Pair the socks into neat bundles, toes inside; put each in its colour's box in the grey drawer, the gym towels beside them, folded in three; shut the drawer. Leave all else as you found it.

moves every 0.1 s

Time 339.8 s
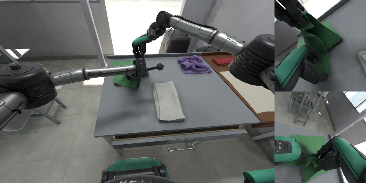C551 R502578378497600501410497543001t515535625i522551626m503552626r487547622l473549609e576533301 L498609356499600503529503404044t515483625i521424625m504424625r487423621l473422609e431547292 E495542

L498503506
L500504505
L500505503
L500504501
L500503500
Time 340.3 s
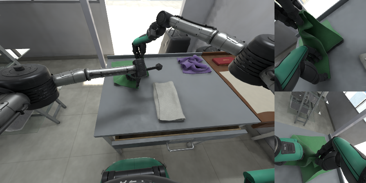C551 R502578377497600501410497543001t515535625i522551626m503552626r487547622l473549609e576533301 L497611359499600503529503404044t515483625i521424625m504424625r487423621l473422609e432548292 E495542

L500501500
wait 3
L500500500
L500501500
L500502500
L500503500
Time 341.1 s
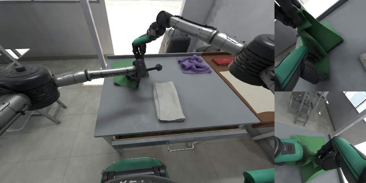C551 R502578378497600501410497543002t515535625i522551626m503552626r487547622l473549609e576533301 L497612359499600503529503404044t515483625i521424625m504424625r487423621l473422609e432549292 E495542

Rt502525490 L500503499
hold
L500502500t500499499
L500502500
Li499500500
hold
Lm500501500
Lt500496500i500504500m500504500r500504500l500505500
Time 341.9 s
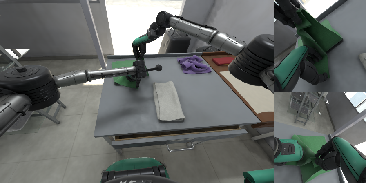C551 R502578378497600501410497543002t515535625i522551626m503552626r487547622l473549609e575534301 L497613359499600503529504404043t515482624i520424625m504424625r487423621l473422609e432549292 E495542

L499502500m500505500r500505500
L499502501i501505500m500505500l500505500
L499502502t500497500i500505500m500505500r500505500l500505500
Lt500497500m500505500r500504500l500505500
L500502501t500497500i500505500m500505500r500504500l500505500
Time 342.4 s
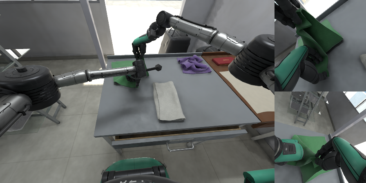C551 R502578378497600501410497543002t515536625i522551626m503552626r487547622l473549609e576534301 L497613360499600503529504404032t515478624i521431625m504431625r487431621l472430609e432549292 E495542

L500503501t500497500i500505500m500505500r500504500l500505500
L499503501t500496500i500505500m500505500r500504500l500505500
L499502501i500505500m500505500r500504500l500505500
L499503501t500496500i500505500m500505500r500504500l500505500
L499503501t500496500i500505500m500505500r500504500l500505500
